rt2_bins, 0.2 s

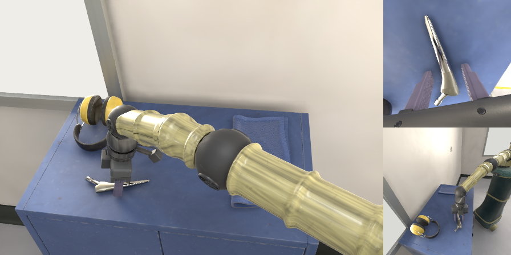R 764 193 19, 15 20 -97, -89 45 -5, 46. Camera 110 374 811, 61 -39 -69, -58 -81 -5

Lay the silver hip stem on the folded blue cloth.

0 128 128 123 128 128 128 147
